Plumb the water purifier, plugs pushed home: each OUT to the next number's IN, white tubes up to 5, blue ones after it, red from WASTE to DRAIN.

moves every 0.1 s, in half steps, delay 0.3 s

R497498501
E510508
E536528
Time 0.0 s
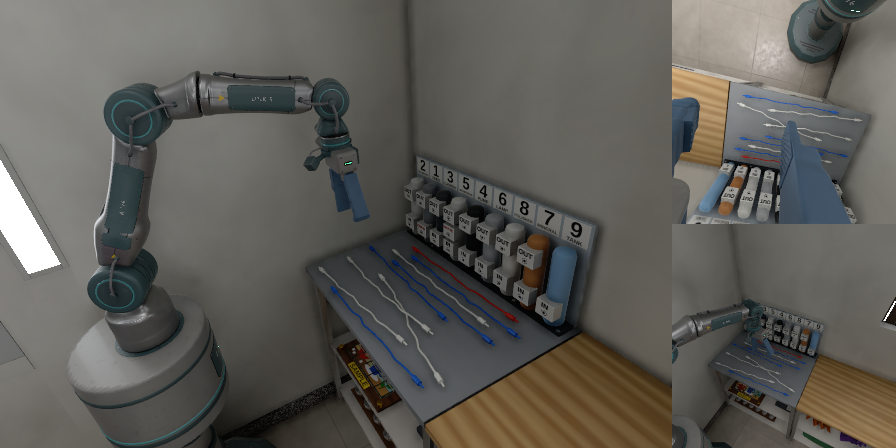C528 R493594455500600500464500593090e400522445

E569555
E598579
E611590
E605584
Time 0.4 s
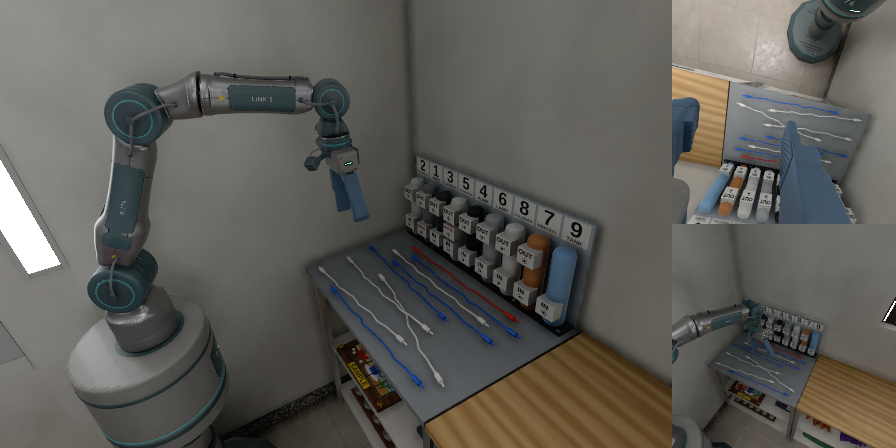C528 R493594456500600500464500593090e400522445

E578562
hold
hold
hold
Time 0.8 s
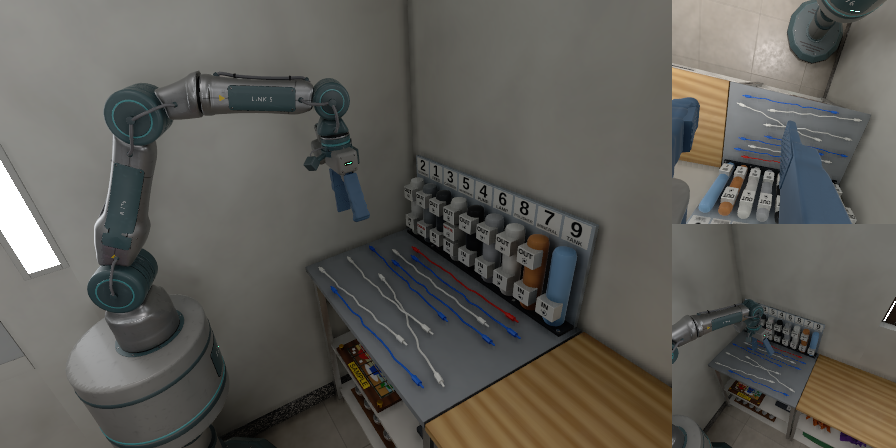C528 R493594456500600500464500593090e400522445

hold
hold
hold
hold
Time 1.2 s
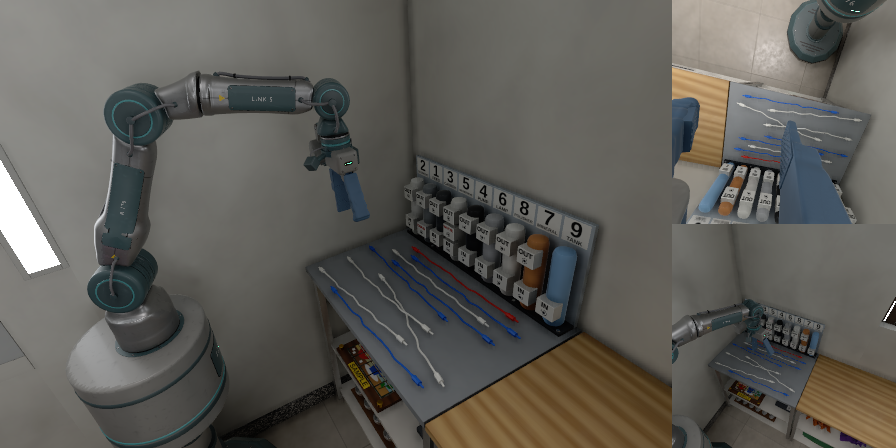C528 R493594456500600500464500593090e400522445

B503500500
B510499501
B522497503
B533496505
B544495506
B552494507
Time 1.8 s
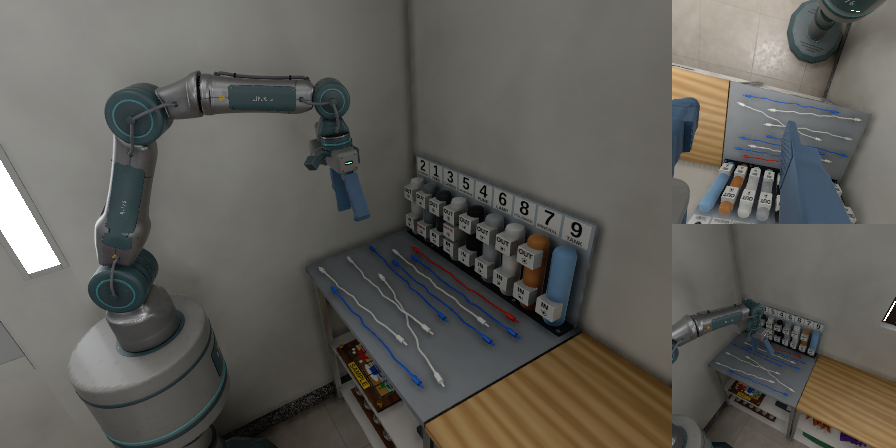C528 R494594456501600500464500593090e401522446

B558493508
B562492509
B564492509
B564492509
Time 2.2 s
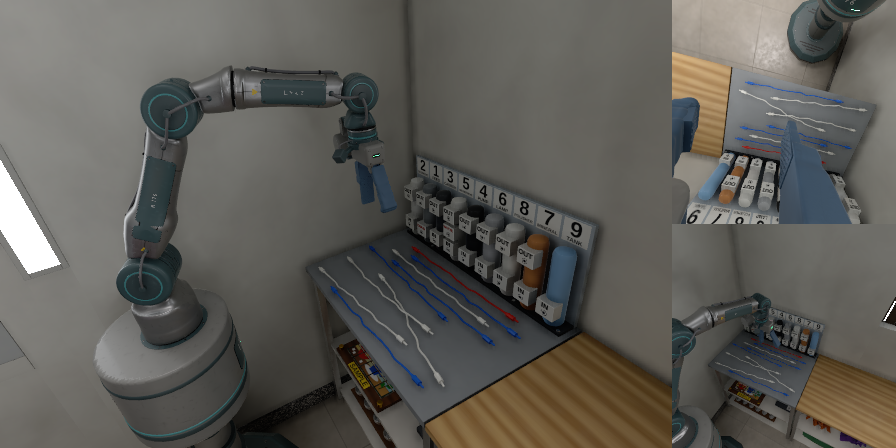C528 R511594463500600500462500593090e418523451

B561493509
B556494508
B549494507
B540495506
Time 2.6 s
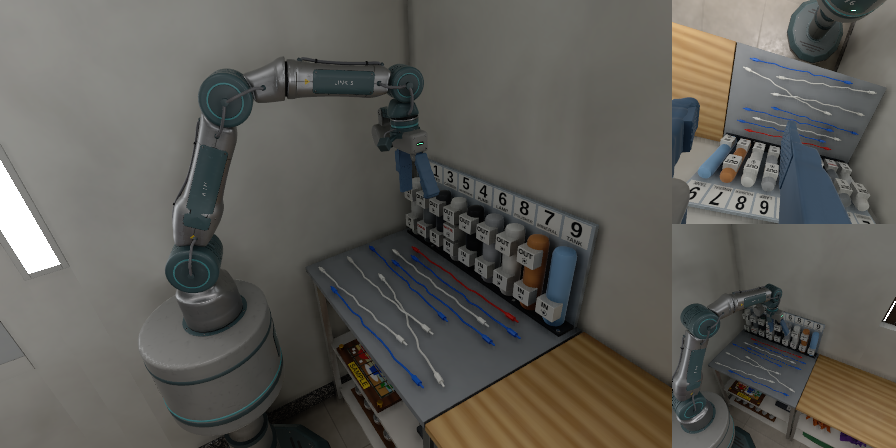C528 R537594474500600500460500592090e443522460

B529496504
R494496499 B517498502
hold
hold
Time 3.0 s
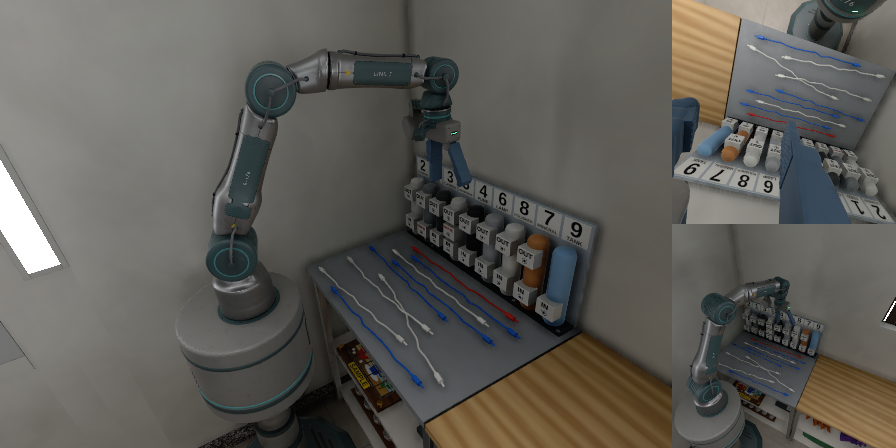C528 R556594483500600500458500591090e463522467

hold
hold
hold
hold
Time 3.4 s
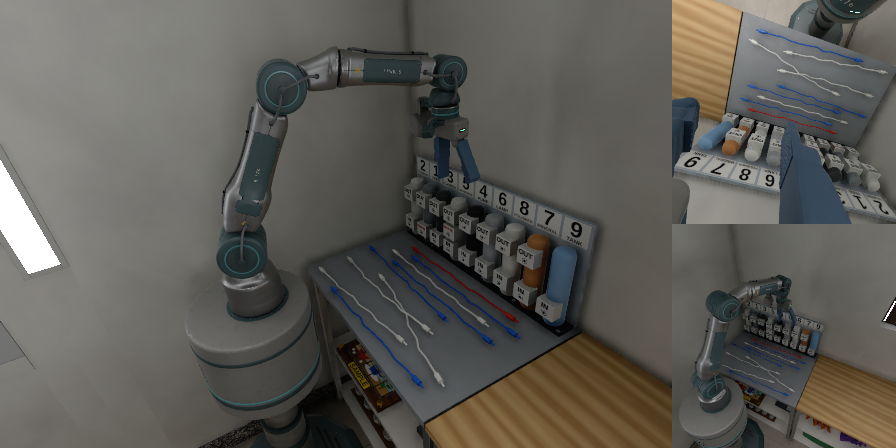C528 R560594485500600500458500591090e467522469

hold
R483500507504500497500
R467506518509500495500
R439510531515500492500
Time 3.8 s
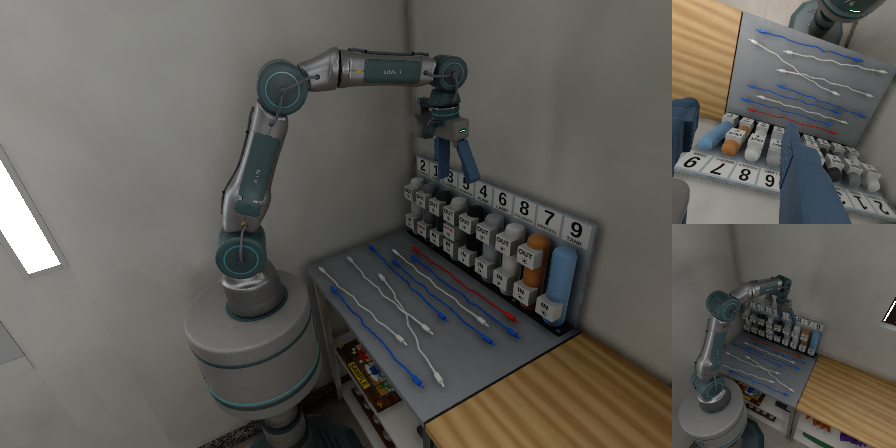C528 R560594485500600500458500591090e467522469

R418514543521500488500
R400518552526502483500
R394520556528504482500
R393520556529504485500
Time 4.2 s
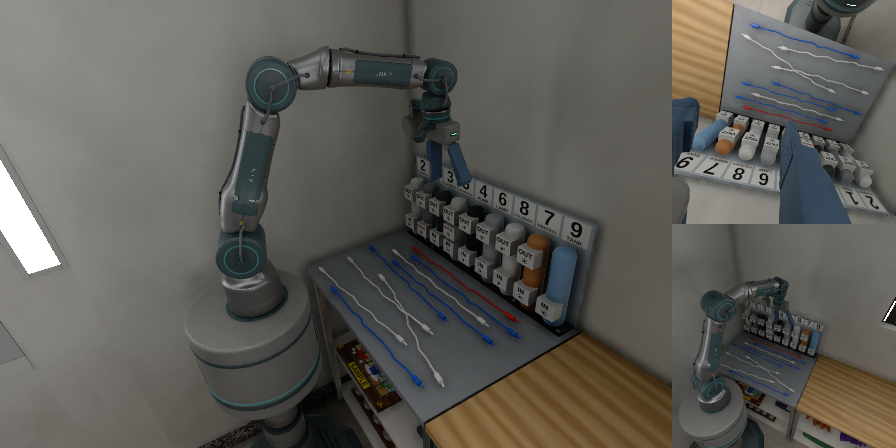C528 R554596489503600506458496591090e460519468

R396520557531504485500
R401520554528504486500
R408518547524506488500
R432512534520504493500
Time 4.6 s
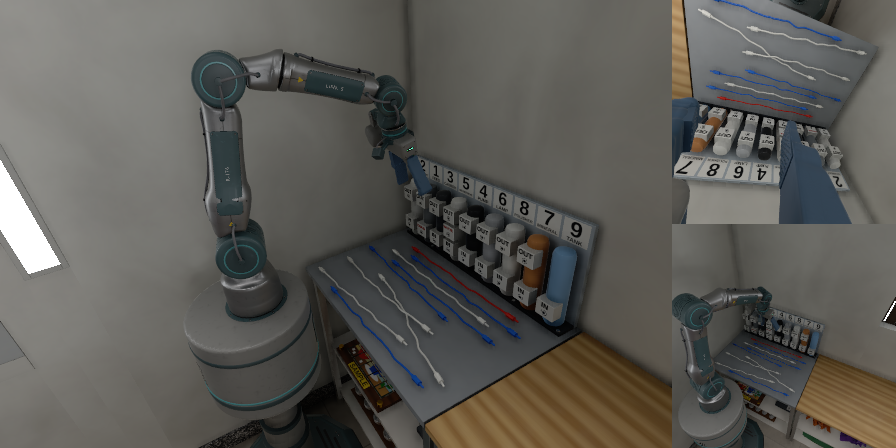C528 R533601500516596525458484589090e435513463

R456506523515502495500
R480502510
R492500504
hold
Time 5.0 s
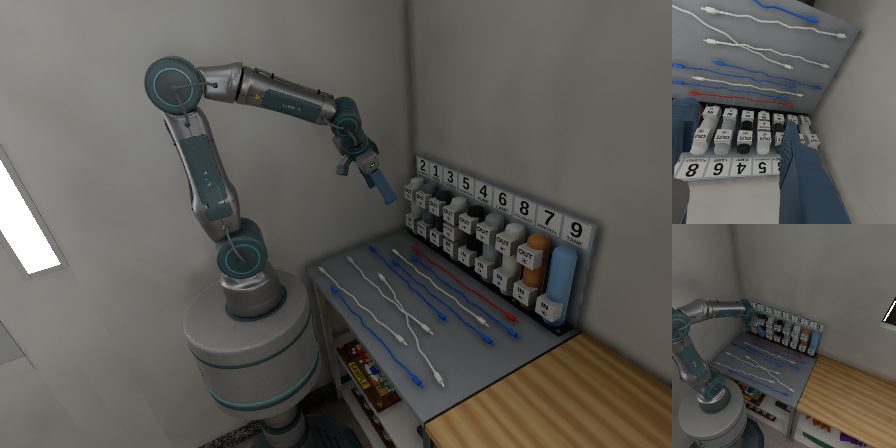C528 R514605510526588540459472587090e415513458

hold
hold
hold
R496496499
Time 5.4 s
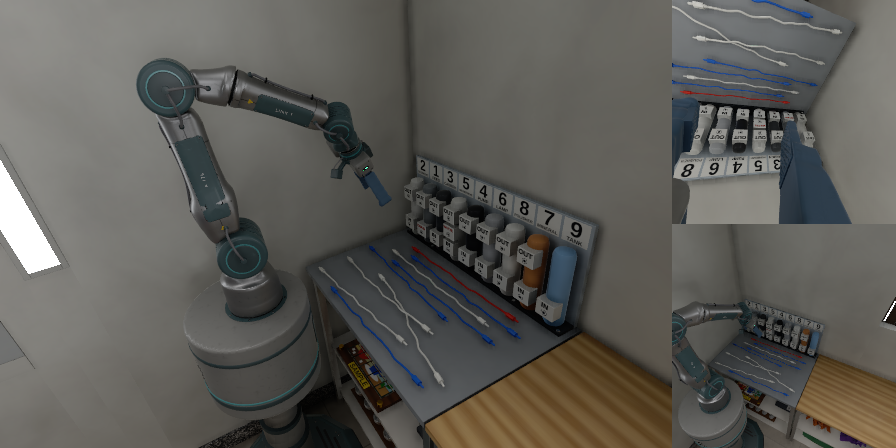C528 R512606511527587543459470586090e413513457

R494494498
hold
hold
hold
hold
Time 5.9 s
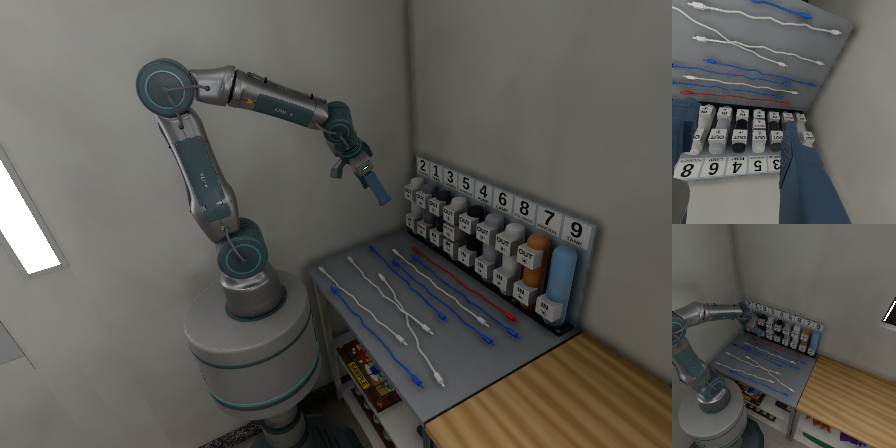C528 R512605511526587543459470586090e412513457

R498502499
R498512499e500514500
R498524499e500528500
R496534499e498540499
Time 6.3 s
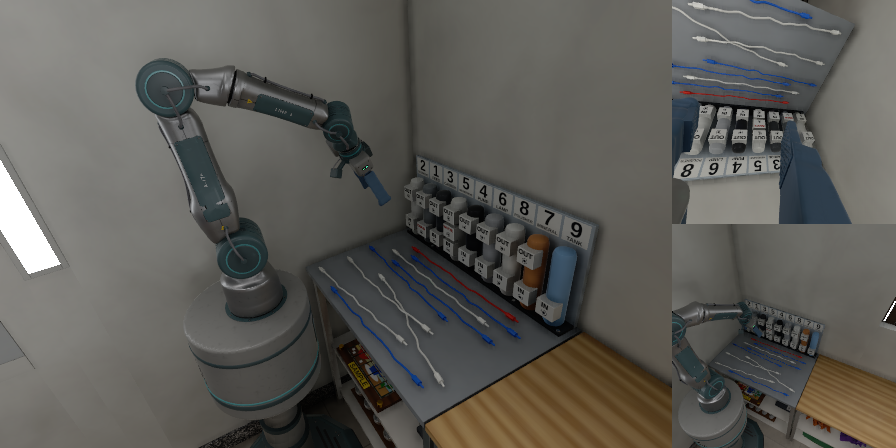C528 R512605511526587543459470586090e412513457

R496540499e500542500
R498550499e504542501
R498550499e504542501
R499546497e502542501
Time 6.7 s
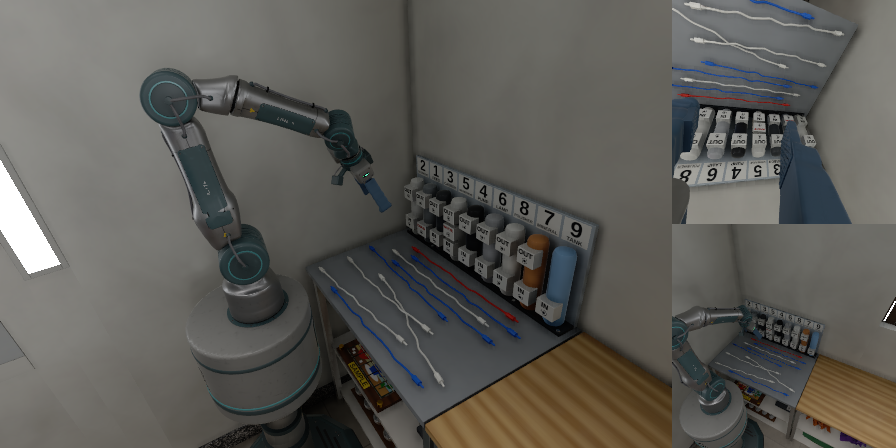C528 R512611511526587543459470586090e412518457

R497542497e500542500
R496538499e498542499
R498538499e500542500
R498538499e500542500
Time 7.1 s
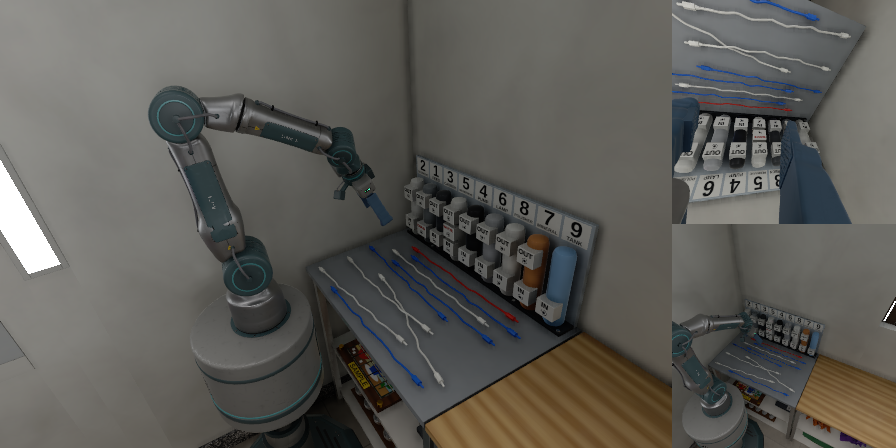C528 R512622511526587543459470586090e413527457

R498540499e500542500
R498542499e500542500
R498540499e500542500
R498540499e500542500
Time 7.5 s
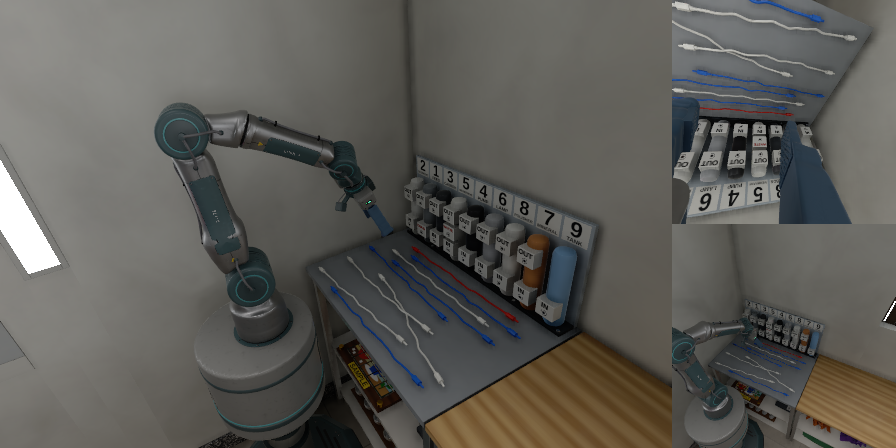C528 R512631511526587543459470586090e413536457

R498540499e500542500
R498540499e500542500
R498538499e498542499
R498538499e498542499
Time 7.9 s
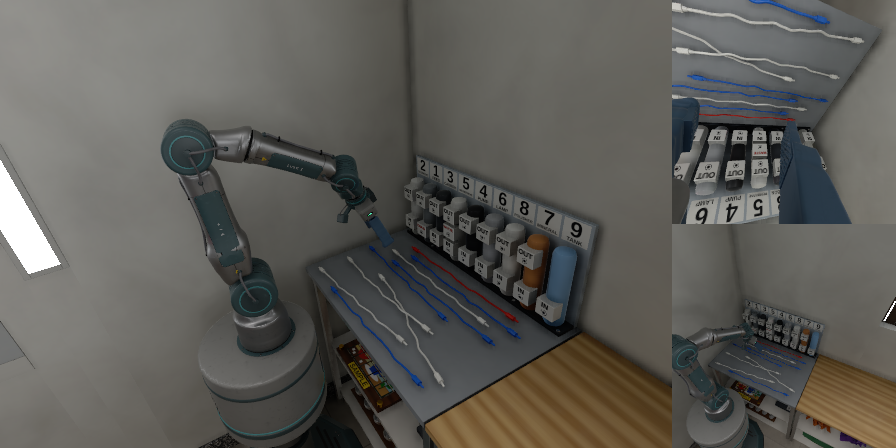C528 R512640511526587543459470586090e413545457

R498540499e500542500
R498540499e500542500
R498540499e500542500
R499536497e498542499
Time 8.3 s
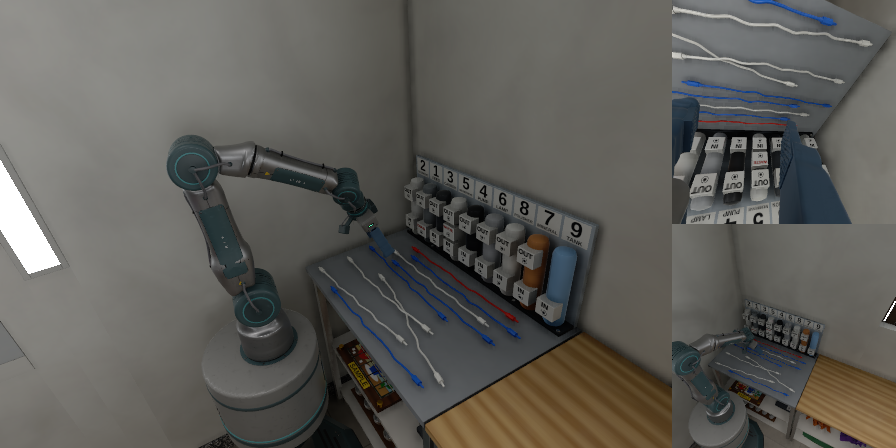C528 R512648511526587543459470586090e413554457

R499528497e494544498
R498516499e494532498
hold
R498498499
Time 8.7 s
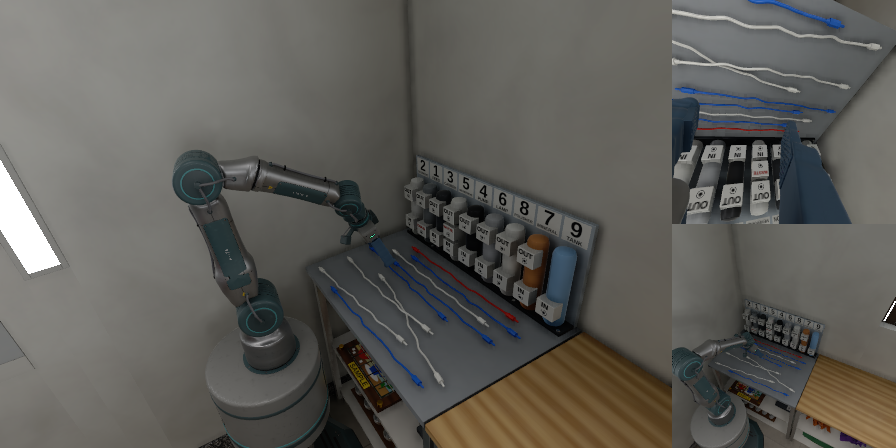C528 R512657511526587543459470586090e413563457

hold
hold
hold
hold
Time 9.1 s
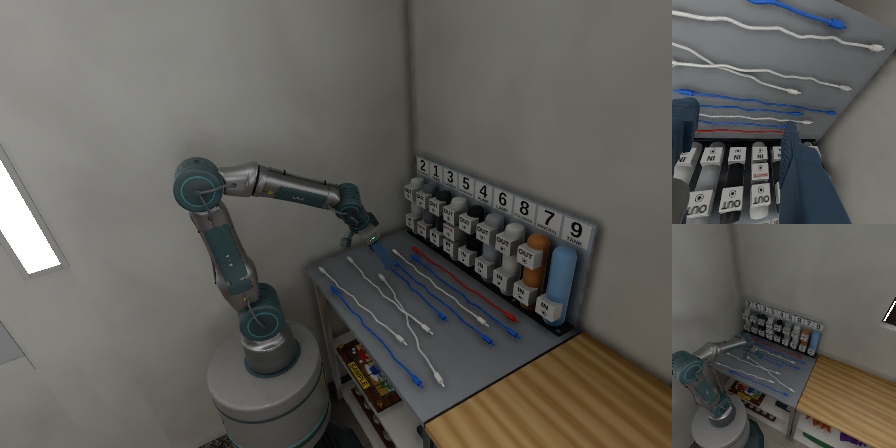C528 R512658511526587543459470586090e412567457

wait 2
R503504511499490502460
R507514525499478504460
R513526547495460509460
R516536562491446511460
R521542573489436512468
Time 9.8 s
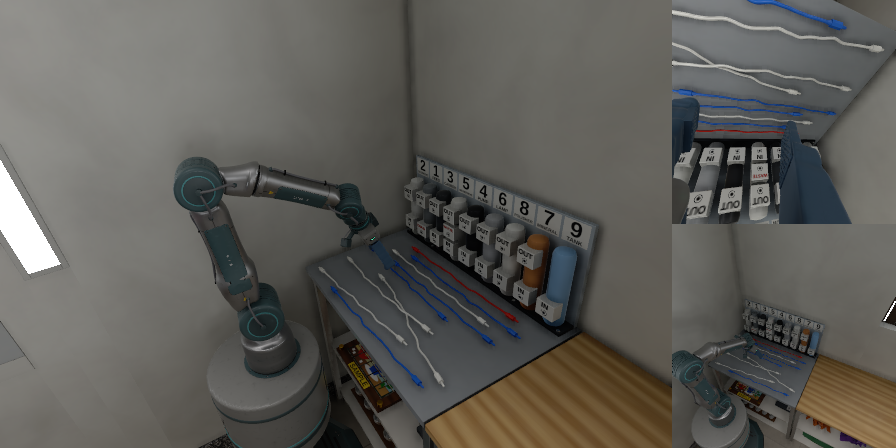C528 R512659512525587543457470585090e413567457

R522544579488430511500
R522544579487428510500
R522546578487430509500
R523544576486430507500
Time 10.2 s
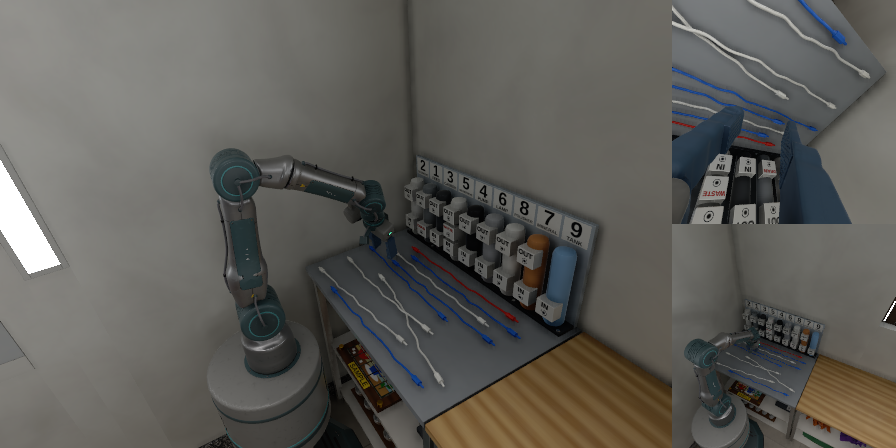C528 R516666524503590543432471567046e435567465

R525544575485430505500
R526544573484430502500
R528546574484430499500
R530544576486434497500
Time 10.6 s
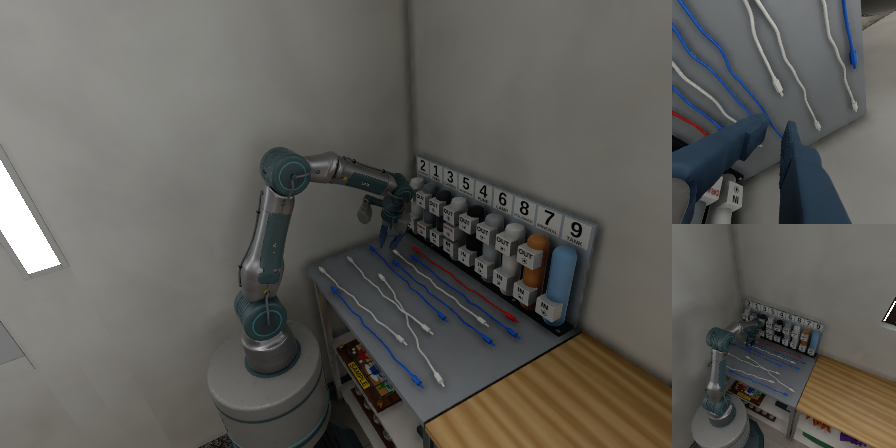C528 R521675541477594527409470527021e461575482

R534546578486440497500
R539542578490454496500
R543540575495468496500
R539526555499484497500
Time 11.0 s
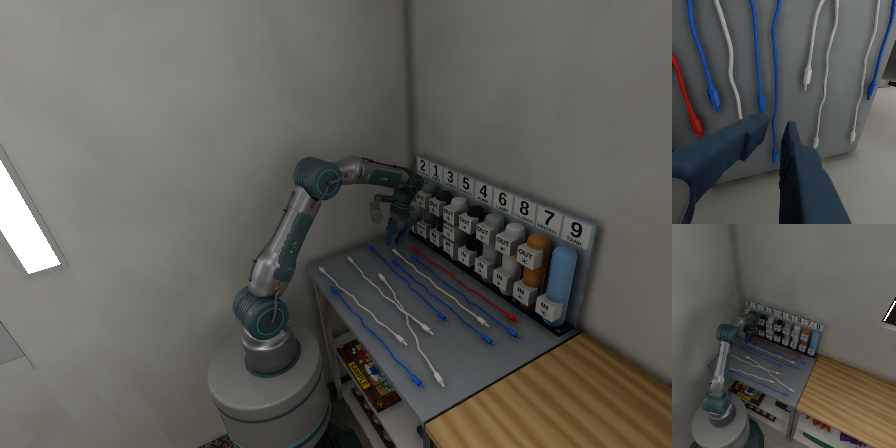C528 R528685557469595501406470483021e477591502

R529516534
R515504516
hold
hold
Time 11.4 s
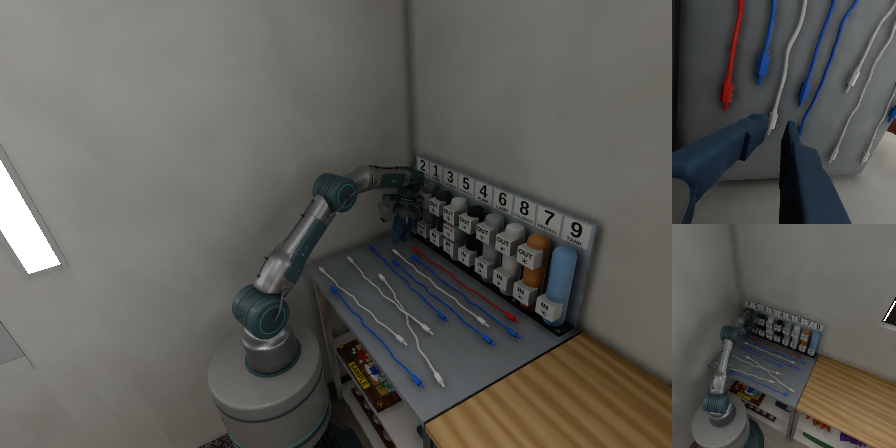C528 R536693572472595487413469461021e486611518

R503494499497500503500
R503494499
hold
hold
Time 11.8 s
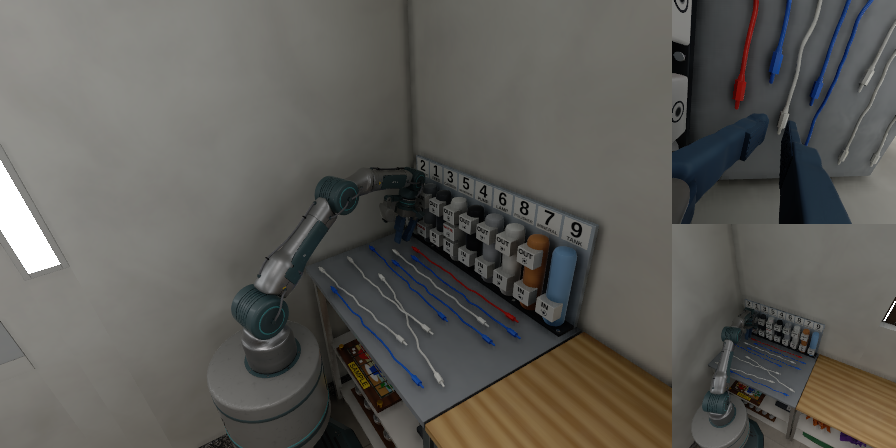C528 R538695574474596489412472460021e487612519

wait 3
R495502491495500506500
R489512482494498508500
R483528470494498508500
R478536466495500506500
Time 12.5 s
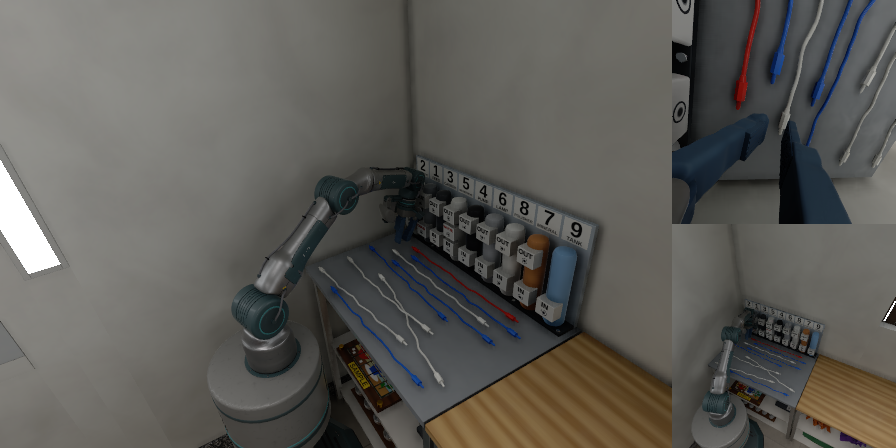C528 R538695574475596490412473460021e487612519

R482536472
R490532484
R496524494
R499516497
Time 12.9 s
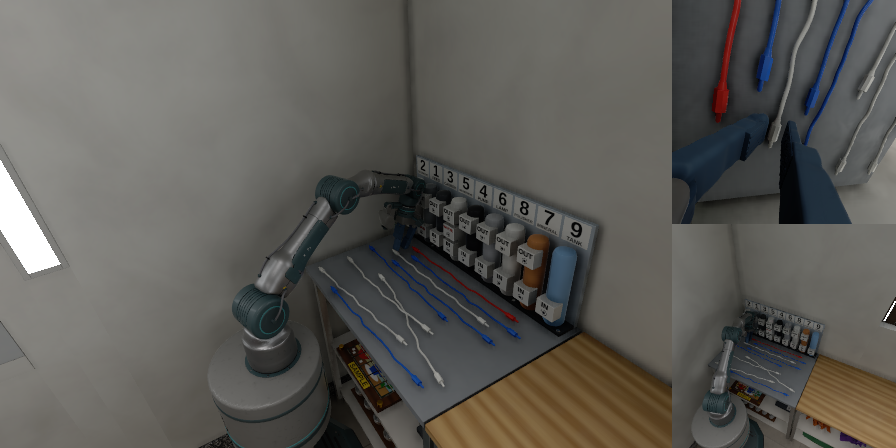C528 R535702569471595486414468461021e487612518

R499508497
R499502497500498500500
R497500496500498500496
hold
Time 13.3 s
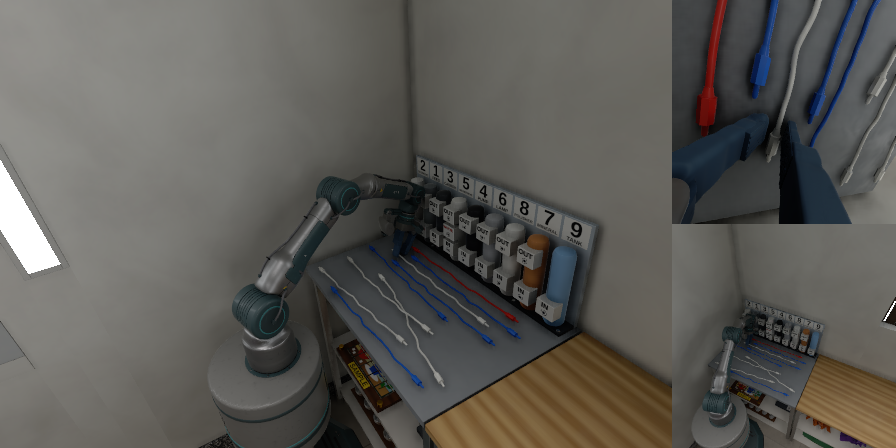C528 R535707568471595486414467461021e488612518

hold
R499498497
hold
R499500497
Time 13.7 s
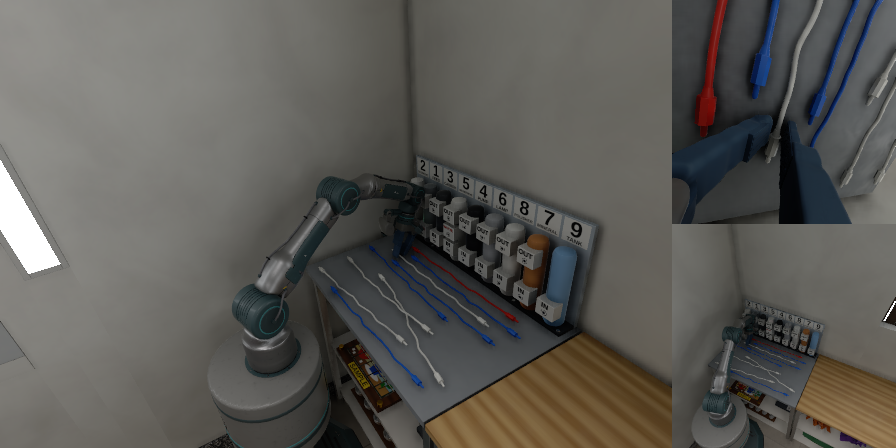C528 R535707568471595486414467460017e488613518

R499504497500500500493
R499504497
hold
hold
R499494497
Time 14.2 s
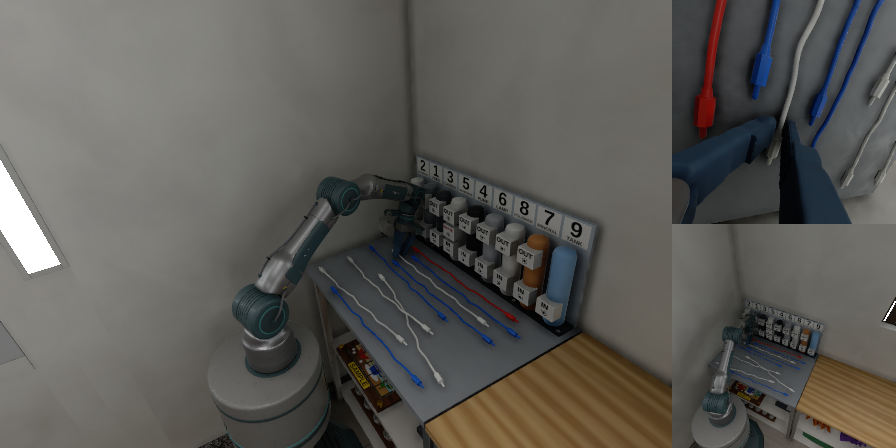C528 R535707568471594485414467460012e488613518

R497482496
R493460497500502500500
R480442495
R457430493500504500500
R435424492501506498500
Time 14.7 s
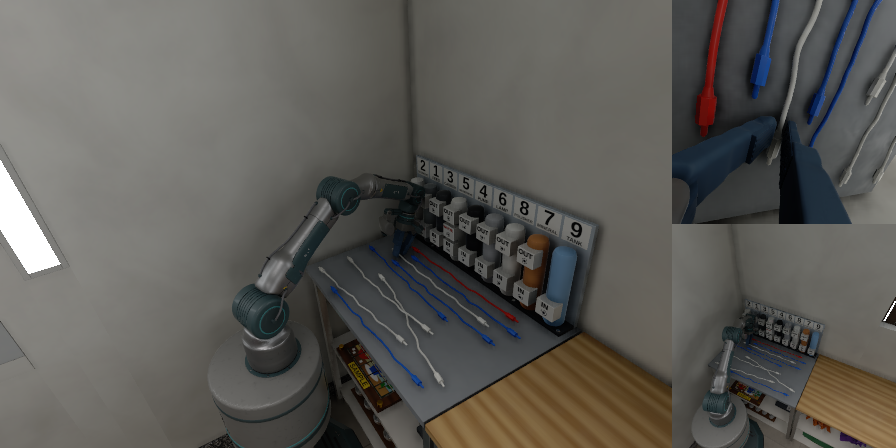C528 R534706568471594485414467460012e488613518

R417418489501508498500
R410416487500510500500
R407416485500510500500
R405418486500510500500
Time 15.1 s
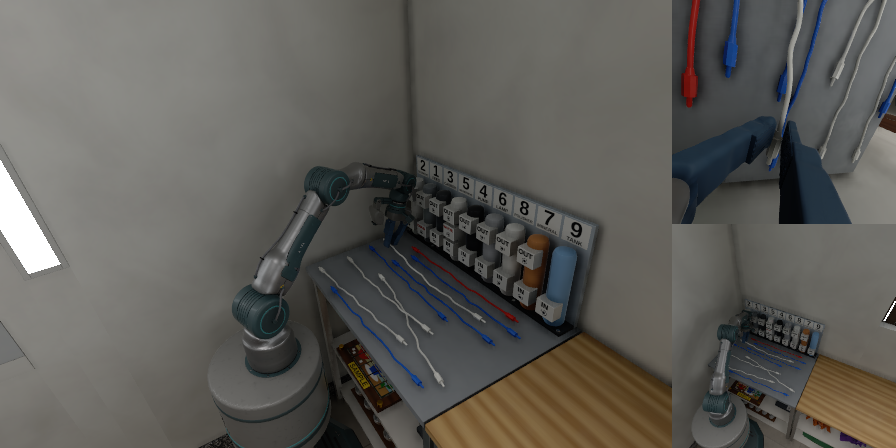C528 R524692567471595487413468463012e480602514

R404418487500510500500
R405418487502510501500
R406416485502508501500
R404416484499508502500
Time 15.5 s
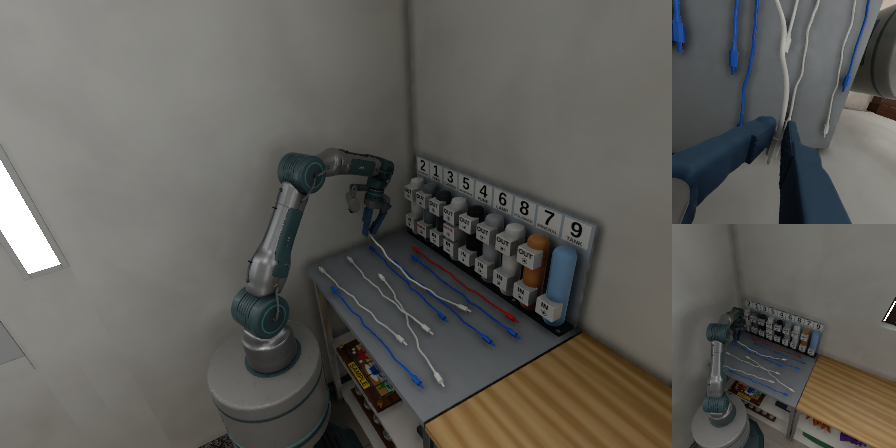C528 R505675564471595489410469470012e465586506

R404416486499510502500
R404418487500510500500
R404416487500508500500
R406418488500508502500
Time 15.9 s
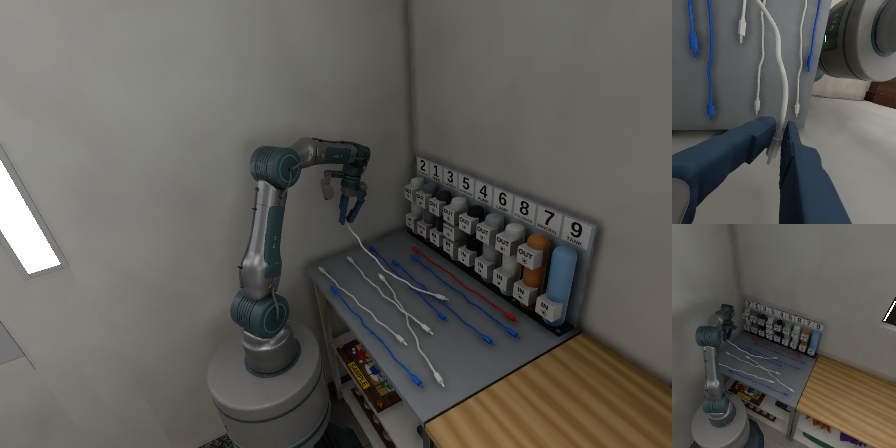C528 R485658562471595492408470475012e450575495

R416424489500508502500
R432438492500512502500
R473472501501522504500
R520508512501532506500
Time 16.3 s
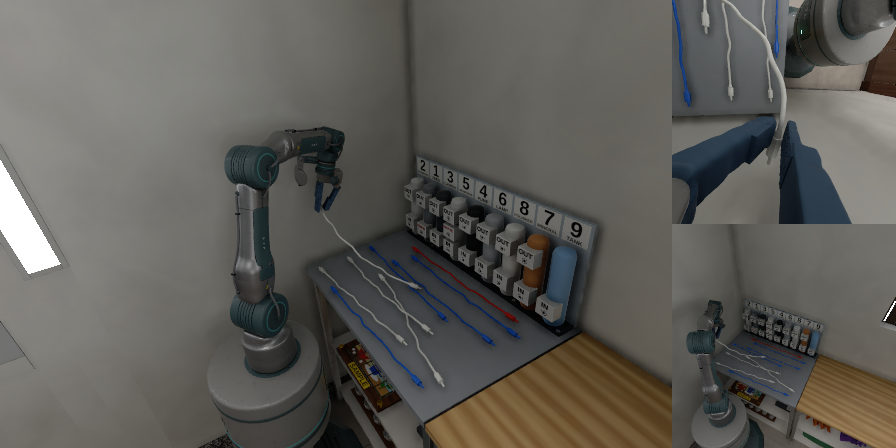C528 R465642559471596494406471481012e438570484

R564542522501542506500
R586560529502548506500
R593568534504552506500
R595568537504554504500
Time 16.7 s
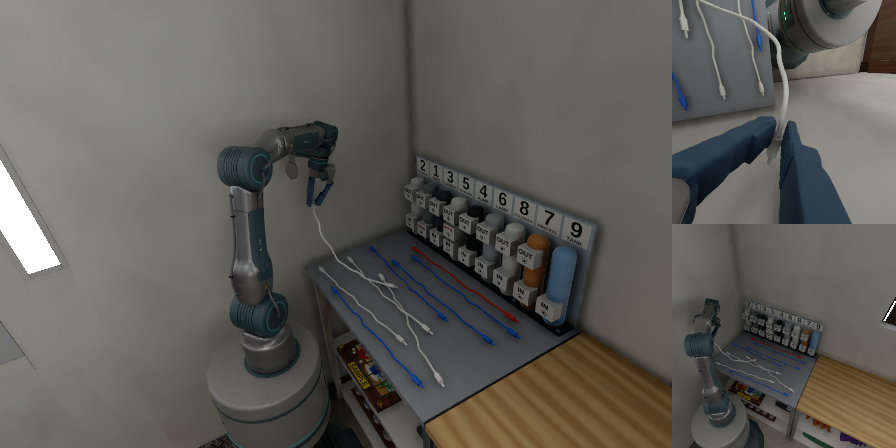C528 R463639561468595500405468498012e435568480

R594568539505554503500
R594568544505554503500
R592570547505554502500
R591568550505554502500
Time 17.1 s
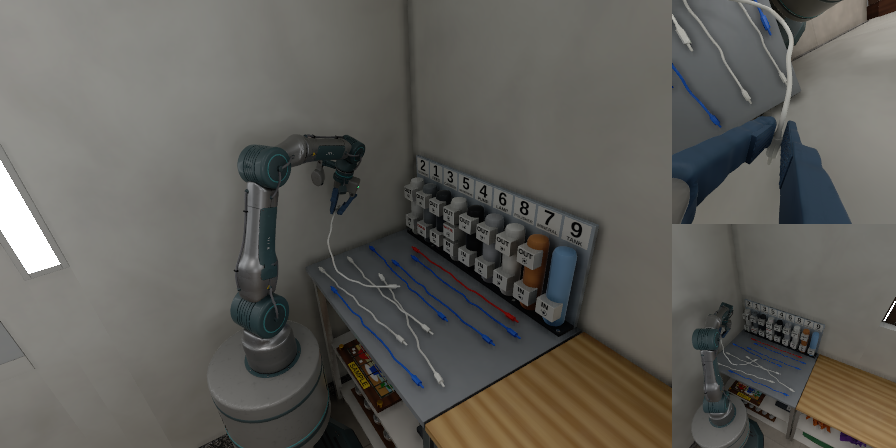C528 R482653569467593514413464533012e445572487

R590568550506552501500
R592568548507552499500
R595568546507550499500
R597568543507546498500
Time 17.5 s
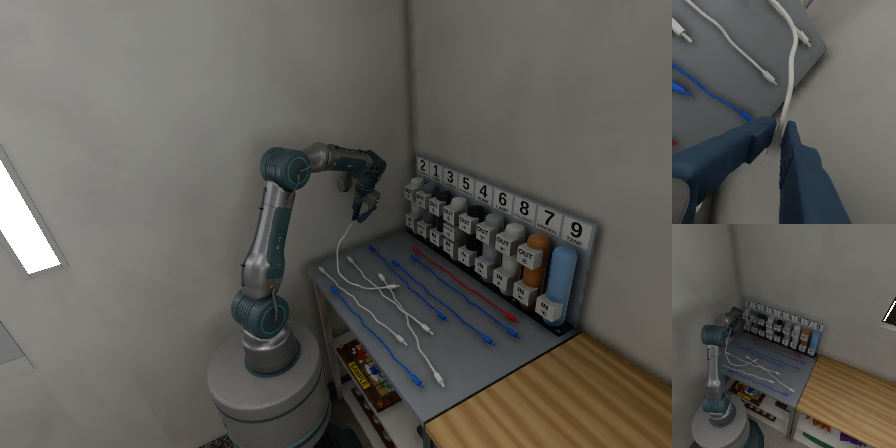C528 R502668579472592529432460562012e457578495

R593568541506534499500
R588562536504522498500
R574552530
R559540525502504496500
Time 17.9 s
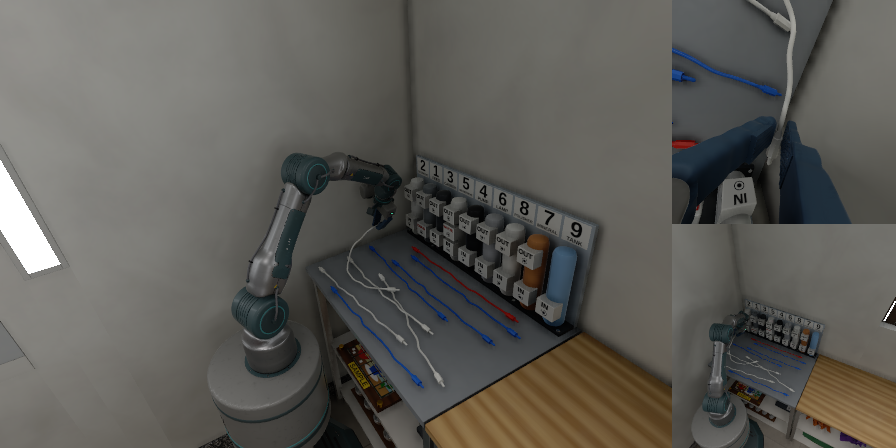C528 R522683589483590540457457579012e468586503

R539526515503502499500
R523514508
hold
hold
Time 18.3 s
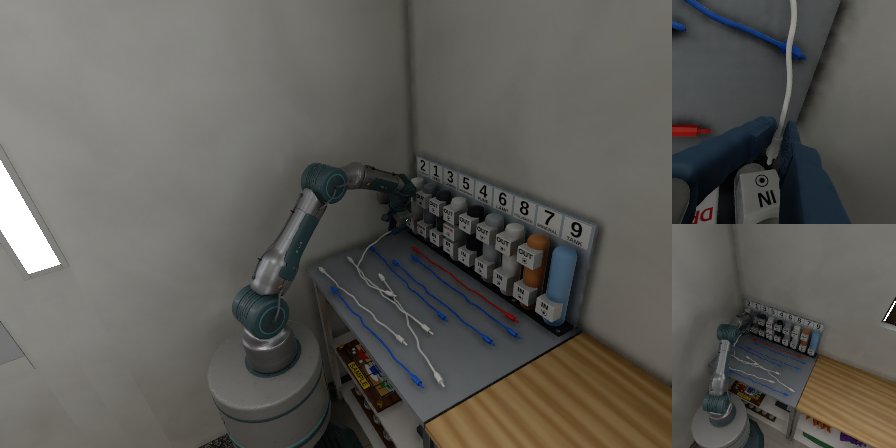C528 R536693595486590541462457582012e479598510

R498496499501500498500
hold
hold
hold
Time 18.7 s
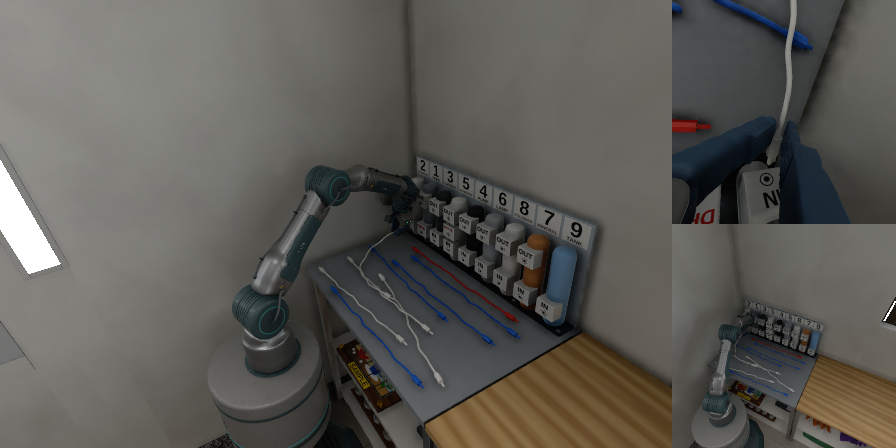C528 R538695596486590542463456582012e481600511

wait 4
R502496496
hold
hold
hold
R507492503
R516488507
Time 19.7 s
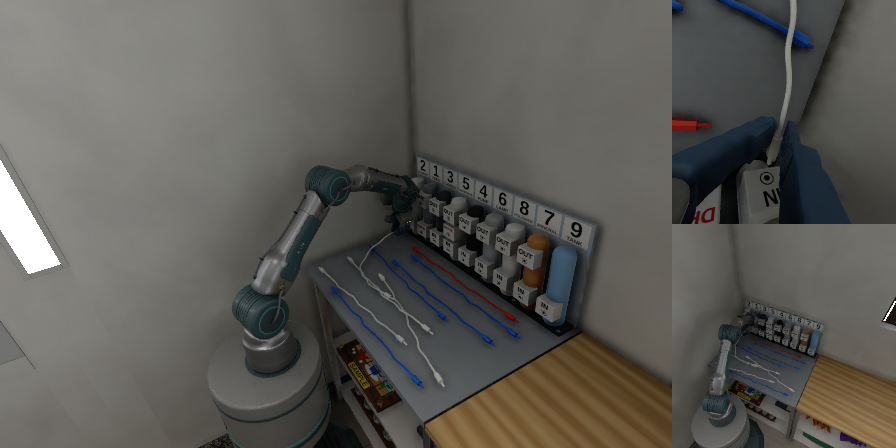C528 R538695596487590542462456582012e481600511

R519490506500502500500
R514494504
R510496502
R510498502
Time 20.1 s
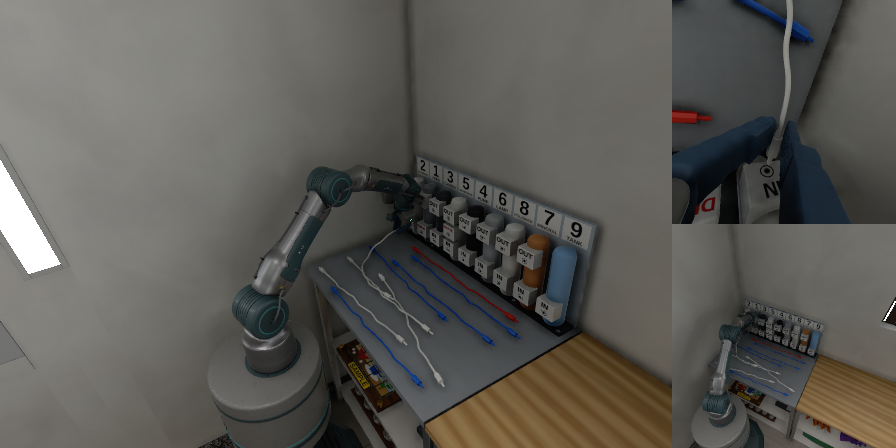C528 R541694597487590542463456582012e482602512

R512496503
R512496503
hold
R508498501501500498500
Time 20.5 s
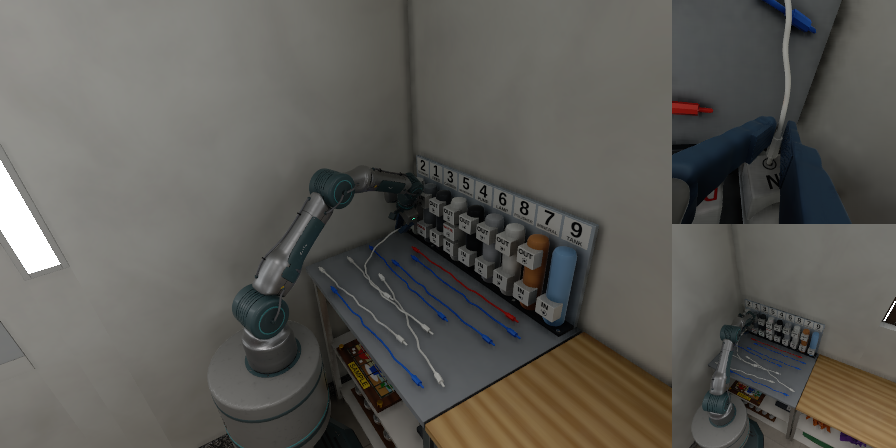C528 R543693599487590542463456582012e484604513

hold
hold
hold
hold
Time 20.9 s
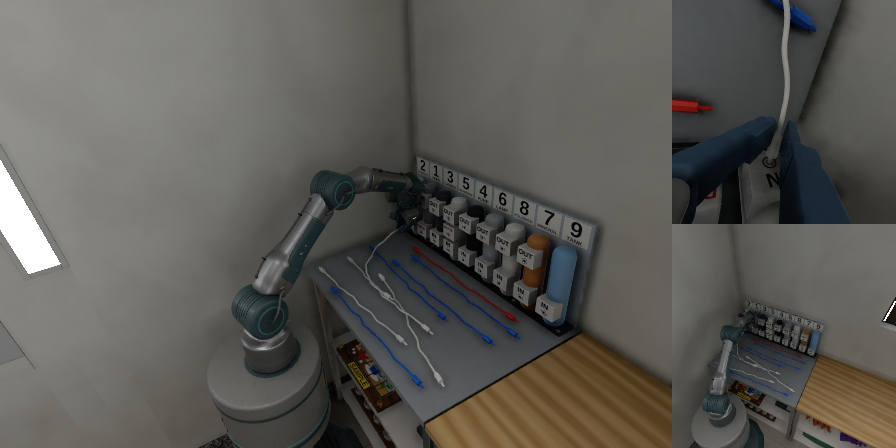C528 R543694599486590542463456582012e485605513

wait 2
R511496500
R513496501
R507496499
R502496496501502498507
R500496496
